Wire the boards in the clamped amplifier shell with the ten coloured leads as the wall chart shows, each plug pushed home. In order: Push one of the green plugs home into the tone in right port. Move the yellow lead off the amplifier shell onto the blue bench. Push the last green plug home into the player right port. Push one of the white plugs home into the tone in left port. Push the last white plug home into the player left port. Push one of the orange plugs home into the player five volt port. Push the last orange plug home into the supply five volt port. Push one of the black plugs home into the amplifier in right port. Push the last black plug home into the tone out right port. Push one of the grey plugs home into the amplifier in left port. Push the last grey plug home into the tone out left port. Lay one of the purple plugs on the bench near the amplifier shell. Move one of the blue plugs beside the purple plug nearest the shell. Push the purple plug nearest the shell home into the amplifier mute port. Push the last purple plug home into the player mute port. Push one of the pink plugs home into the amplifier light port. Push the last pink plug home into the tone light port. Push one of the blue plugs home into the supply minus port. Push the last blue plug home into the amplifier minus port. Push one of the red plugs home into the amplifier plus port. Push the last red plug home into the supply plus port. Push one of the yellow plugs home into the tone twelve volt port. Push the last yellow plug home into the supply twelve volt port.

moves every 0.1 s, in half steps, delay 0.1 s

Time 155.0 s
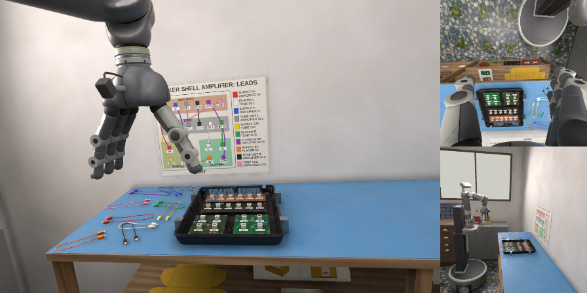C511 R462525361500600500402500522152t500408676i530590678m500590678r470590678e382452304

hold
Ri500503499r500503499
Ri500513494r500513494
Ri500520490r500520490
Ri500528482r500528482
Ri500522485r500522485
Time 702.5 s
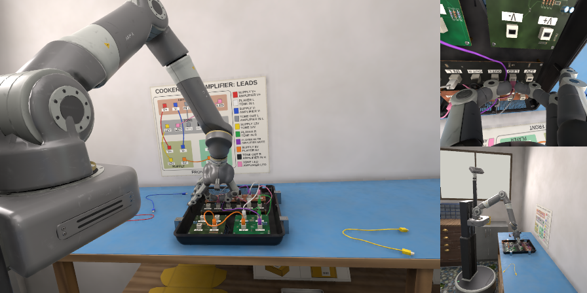C511 R488593470490594533401487508004t500484659i530603673m500512661r470594677e453443420

Rt500509495m500486492
Rt500510494m500484491
Rt500511493m500483489
Rt500512493m500482489
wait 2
R497504501487502500500
R497506503474502501500e445526529
R494506504468500501500
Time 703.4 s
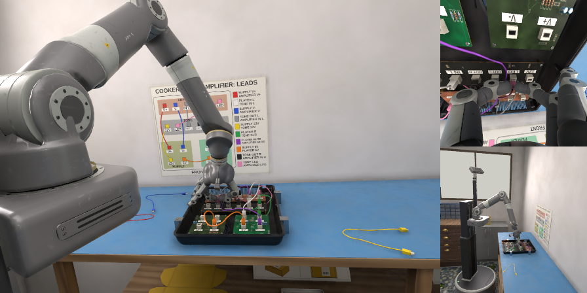C511 R488593470490595530401487509004t500484659i530603673m500512661r470594677e451444421

R495506502465500498500
R497506501468500499500
R496508501477500500500
R496508499485500499500
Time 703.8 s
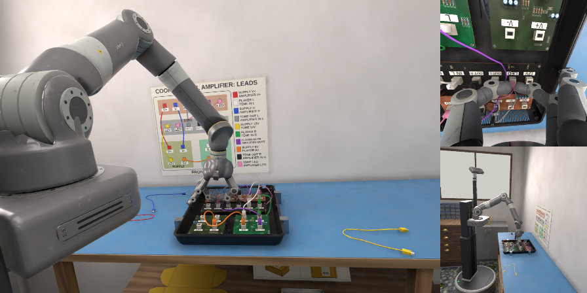C511 R488593470490599507401489512004t500484659i530603673m500512661r470594677e439452428

R496508499
hold
hold
R494512498t500514492m500479487r500501499
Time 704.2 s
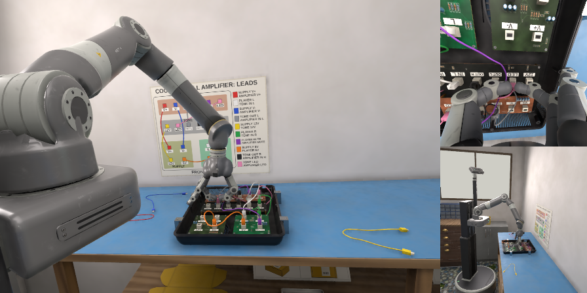C511 R487593470491600501401491513004t500484658i530603673m500512661r470594677e437454429

R495514496t500517489m500474482
R492516497499504502500t500518489m500473482
R492518497499510504500m500473481
R492520497499514504500r500499500
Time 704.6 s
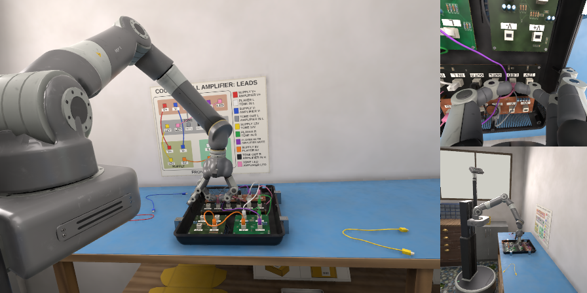C511 R487593470491600502402491515004t500484658i530603673m500512661r470595676e437454429

R492520499499516504500
R492520499499516504500
R492522499499512504500
hold
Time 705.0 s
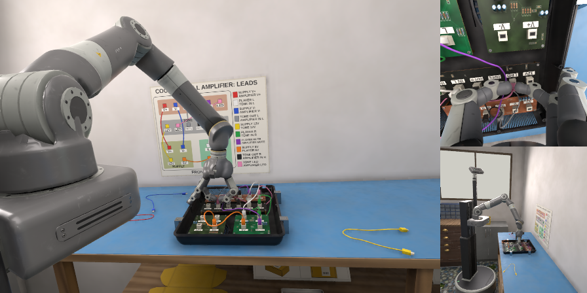C511 R487594470490599504404489526004t500484658i530603673m500512660r470594676e438454429

hold
hold
R494522498497498501500
R496522499497496503500
R498520499499494504500
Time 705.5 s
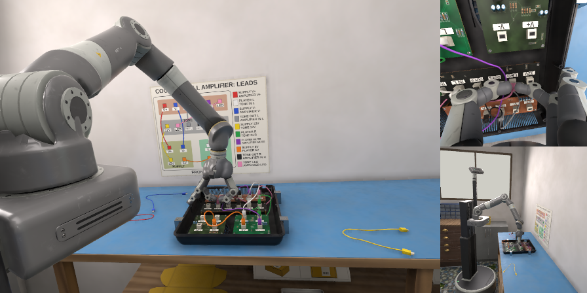C511 R487594470490599503404490525004t500484658i530603673m500512660r470594676e437454429

R498520499499494504500
R498522499499498504500
R498522499499502504500
R496522499499504504500
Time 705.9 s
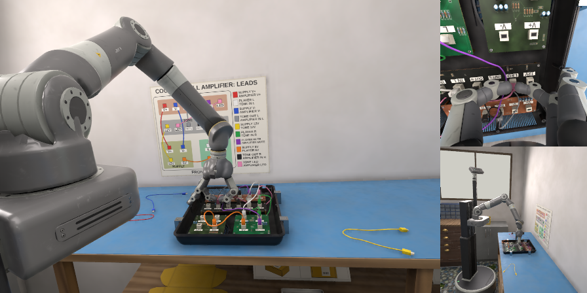C511 R487594470491599503403490523004t500485658i530603673m500512660r470594676e438454429

hold
R498520499498500506500
hold
hold
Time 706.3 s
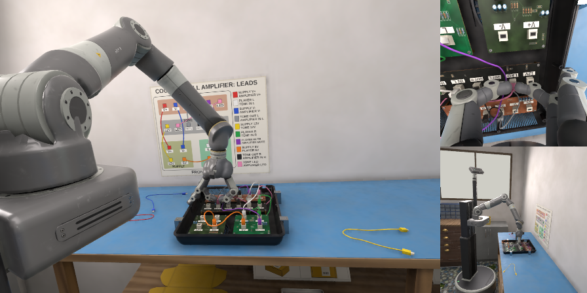C511 R487594470490599503404490525004t500485658i530603673m500512660r470594676e438454429

R496522499499504504500
R496522499499508504500
R496524499499510504500
R496526499499510504500
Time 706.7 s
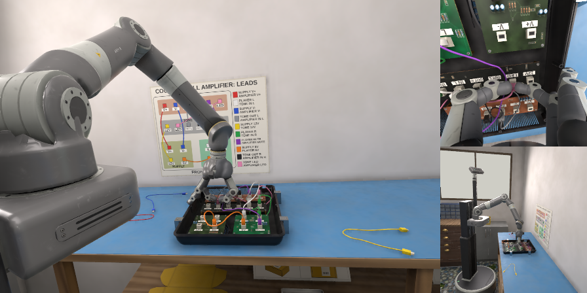C511 R487594470491599504404490528004t500485658i530603673m500512660r470594676e437454429

hold
R496526501
hold
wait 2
R496526501497498501500
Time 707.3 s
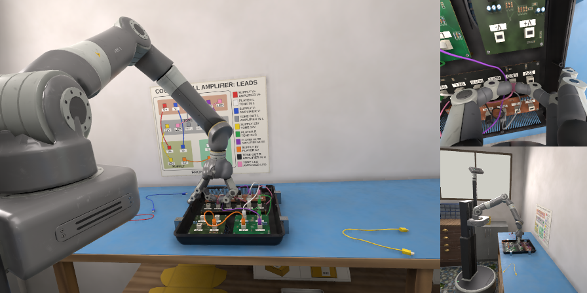C511 R487594470491599504405490531005t500485658i530603673m500512660r470594676e437454429

R496528501497494501500
R496528501497492501500
R497528501497492501500
hold
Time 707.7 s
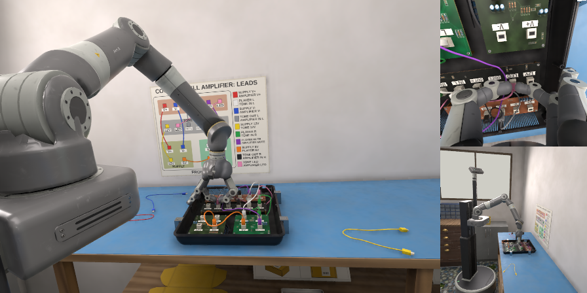C511 R487594470492600503404492527004t500485658i530604673m500512660r470594676e436455430

R496528499497500503500
hold
hold
hold
R498512499499500502500t500516490i500504497m500475483r500503499
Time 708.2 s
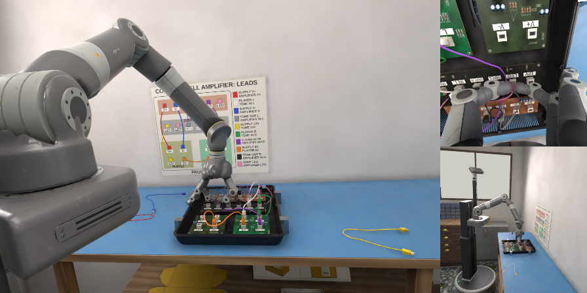C511 R487594470493600503404492526004t500485658i530605672m500512660r470594676e436455430

R500500500500500500500t500508494i500515490m500486491r500512494
R500498500501500503500t500500499i500517488m500499498r500522488
R500496500502498505500t500496500i500514489m500505500r500525485
R499492502500494506500t500496500i500509493r500523485
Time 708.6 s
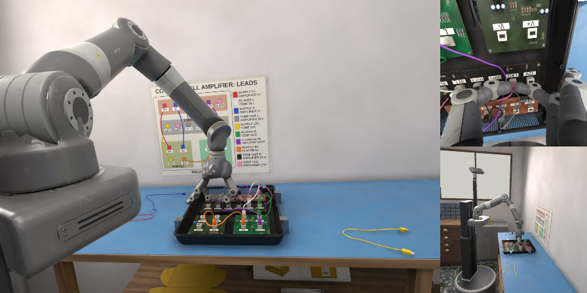C511 R487594470492600503404492527004t500485658i530611668m500512661r470599674e436454429

R500490506499492504500t500496500i500505496m500506500r500513490
R502492507498490499500t500497500i500505496m500502500r500505495
R502494507499490497500t500499500i500505496r500505496
R499498504499494497500i500505495r500504496
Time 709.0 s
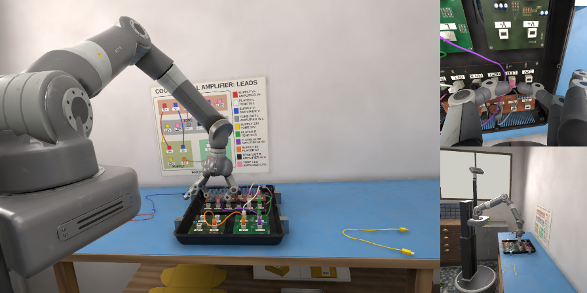C511 R487592471490599502403490522013t500481658i530618663m500517660r470621660e437454429

Ri500505496
Rt500501500i500504496r500501499
Rt500505500i500504496m500496500
Rm500495500
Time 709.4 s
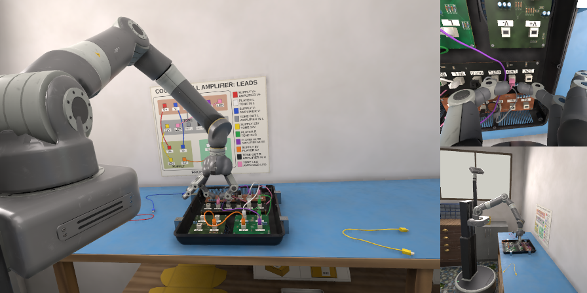C511 R487592472491600501402491518013t500480658i530621660m500517660r470625656e436454429

Rt500505500m500495500
Rt500504500m500495500
Rt500504500m500495500
Rt500504500m500495500
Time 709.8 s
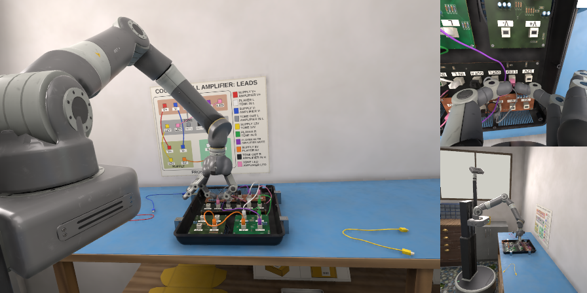C511 R487592472491600501402491518003t500485658i530620661m500512660r470625657e436454429

Rt500504500m500495500
R500504500t500504500m500495500
R500508500t500505499m500494499
R500510500t500505499
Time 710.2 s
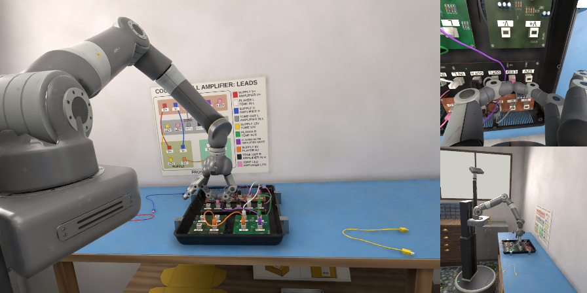C511 R487592472491600501402491518000t500489659i530620661m500507661r470625657e436454429

R500512500t500505499
R501514498t500505499m500498499
R499514497t500505499
R498516499t500503497i500504496m500493496r500499501
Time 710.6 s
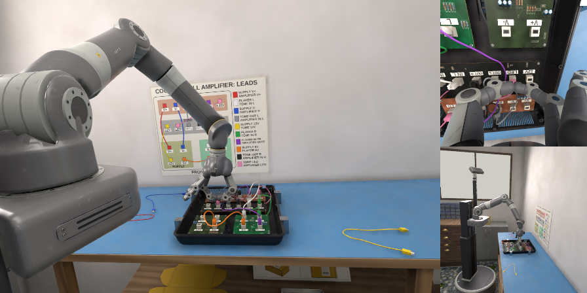C511 R488593472492600501402491518000t500490659i530620661m500508661r470625657e436455430

R497516501t500508494i500501499m500483490r500495504
R496516501t500514490i500498502m500474483r500493506
Rt500516490i500495504m500473482r500493506
Ri500494505r500492506
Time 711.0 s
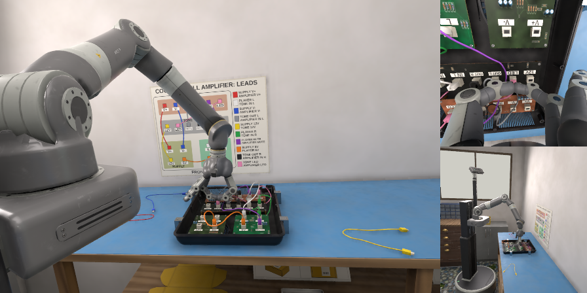C511 R488594472492600501402492518000t500490657i530618663m500508659r470621660e436455430

Ri500493505r500492506
Ri500494504r500492506
Rr500492505
R498512499t500515490i500502499r500493504
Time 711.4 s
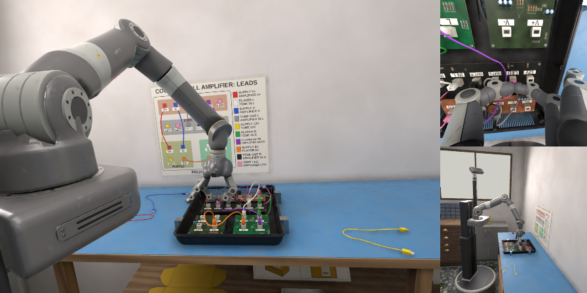C511 R488594472492600501402492518000t500491657i530608670m500508659r470612667e436455430

R498504499t500510493i500505496m500481488r500500499
R500498500t500499498i500513491m500496497r500512492
R500498500t500491501i500518486m500508501r500516489
R500498500t500491501i500518486m500510501r500515489
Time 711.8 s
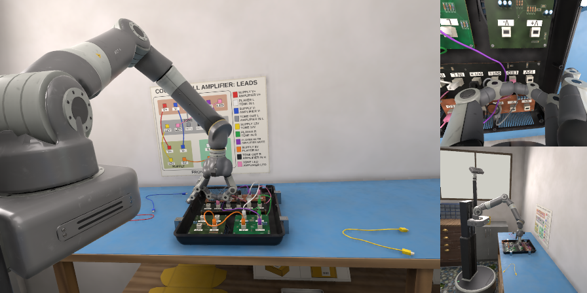C511 R487593472491600501402491518000t500490657i530607671m500508659r470610668e436455430

R500496500t500490502i500511491m500512502
R501490498t500493501m500505501
R500476494499500497500t500497500
R497462490499500496500t500501500i500501499m500499500
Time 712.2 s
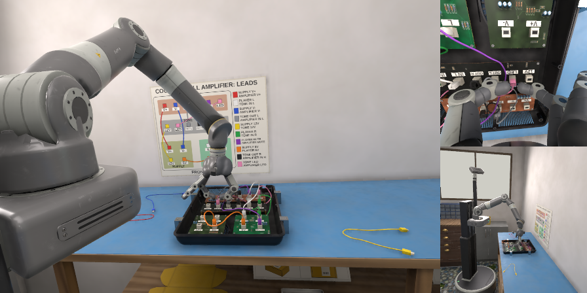C511 R487592472491600501402491518014t500480658i530624658m500518660r470623659e436454429

R490446492497500490500r500502498
R483434494494500487500
R463430502489500488500
R445434512485500488500r500503497
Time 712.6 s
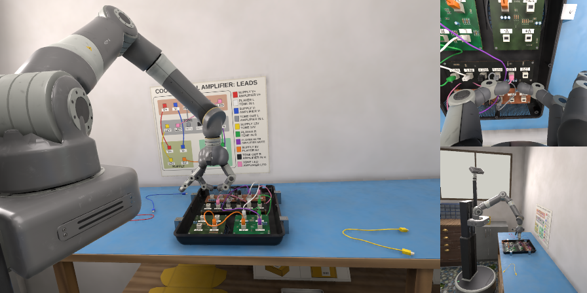C511 R486581470498600499402498518013t500481658i530623658m500517660r470622659e428446425

R424452524480500495500
R408472533478500503500
R398494538476502508500
R392512541476504513500e491540525
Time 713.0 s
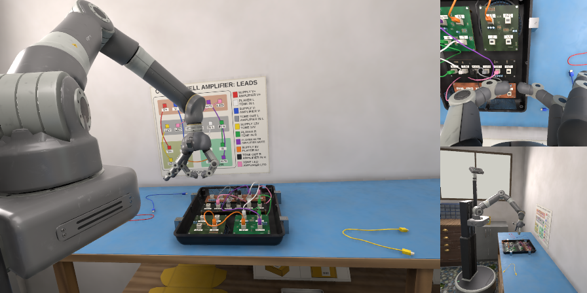C511 R469569474501599487402504518013t500481658i530623658m500517660r470622659e414445423

R391528540476504515500e504552531
R393540539478504515500
R398548536478504515500
R405552535478504514500
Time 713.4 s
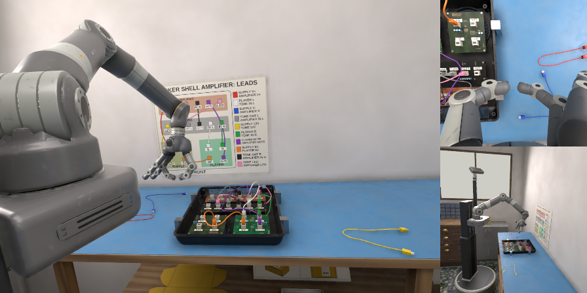C511 R445574482492595470402498521013t500481658i530623658m500517660r470622659e412456429

R419558531481506512500
R429560526483506513500
R447558519487504512500
R463554515490504509500
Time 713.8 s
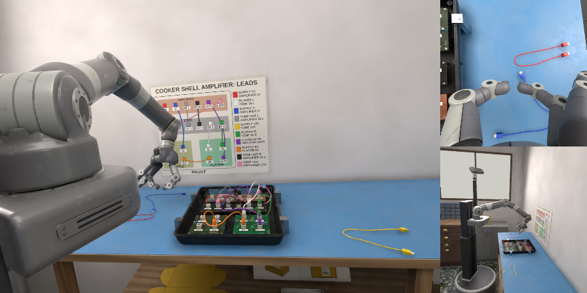C511 R426586489483588456403493525013t500481658i530623658m500517660r470622659e416476437

R476542508494504506500
R486528504496502505500
R491516501
R497508501
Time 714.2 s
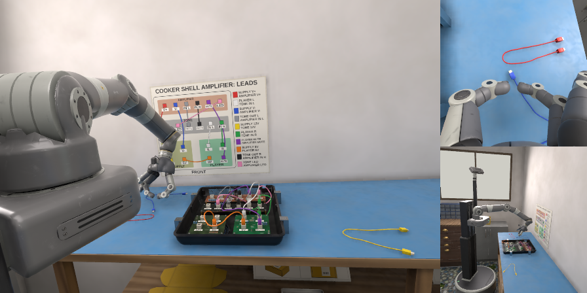C511 R420595491478584451404490527013t500481658i530623658m500517660r470622659e420490439

hold
hold
hold
hold
R499502497498492499500
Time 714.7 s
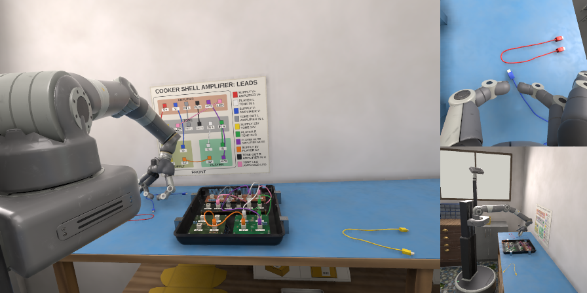C511 R420596491477584451404490527013t500481658i530623658m500517660r470622659e421491439

R498506493498482499500
R493512489497472501500
R490514486497464501500
R491518484496466501500
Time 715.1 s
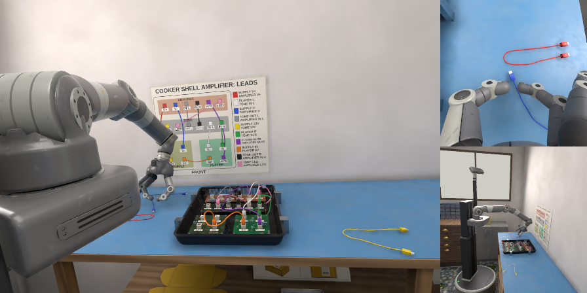C511 R419597490483583447402490515013t500481658i530623658m500517660r470622659e419494439

R494518487496474501500
R498522489498486499500
R501520492
R500518494
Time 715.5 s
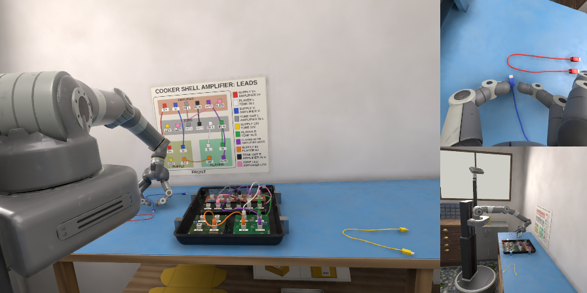C511 R418602487494582443401490495013t500481658i530623658m500517660r470622659e415499439

R501516496
R501510496
R501504498
Rr500502498
